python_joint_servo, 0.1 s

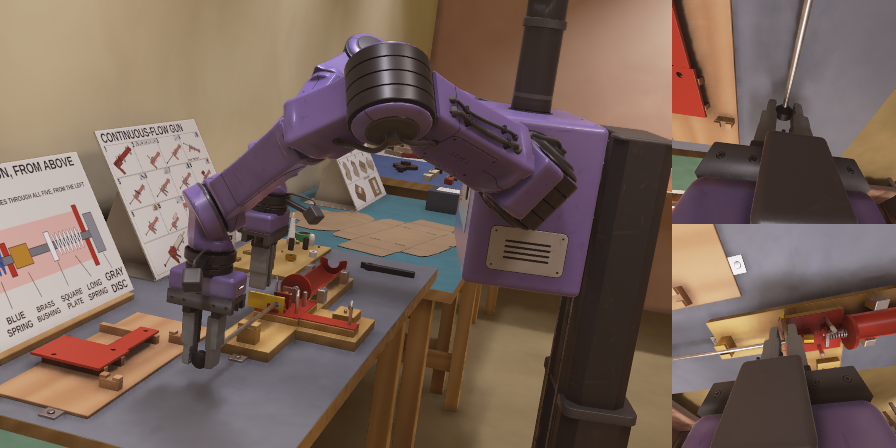R joints 116 15 54 102 -49 -69 103, 448 -27 78, 1 -1 -100, -19 -98 1, 12. L joints 125 46 32 109 -57 -65 -38, 473 268 47, 0 0 -100, -98 19 0, 23. Torso joints 770. Base. Camera 228 1367 492, 7 -98 -21, -99 -10 12
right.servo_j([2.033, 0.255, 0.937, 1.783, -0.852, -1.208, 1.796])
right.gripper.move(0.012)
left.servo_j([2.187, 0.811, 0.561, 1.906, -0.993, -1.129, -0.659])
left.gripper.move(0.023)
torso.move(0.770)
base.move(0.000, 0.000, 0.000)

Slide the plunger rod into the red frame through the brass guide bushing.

right.servo_j([2.046, 0.269, 0.943, 1.790, -0.839, -1.223, 1.792])
left.servo_j([2.186, 0.803, 0.563, 1.909, -0.994, -1.126, -0.650])
left.gripper.move(0.001)
